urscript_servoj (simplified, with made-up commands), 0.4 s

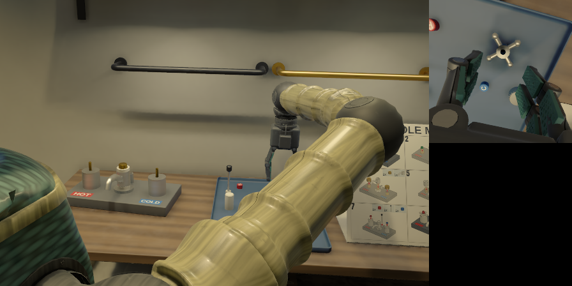R joints 106 25 66 59 112 84 18, 969 -202 71, -1 0 -100, 21 -98 -1, 61. Torso joints 492. Base. Camera -203 -393 536, 90 31 -30, 33 -94 2
servoj([1.8571, 0.4374, 1.1533, 1.0342, 1.9532, 1.4692, 0.3106])
rq_move(116)
set_torso([0.492])
set_base([0.000, 0.000, 0.0000])

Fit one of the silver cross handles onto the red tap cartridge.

servoj([1.8248, 0.3799, 1.1564, 0.9259, 1.9535, 1.4700, 0.2667])
set_base([0.000, 0.000, 0.0003])
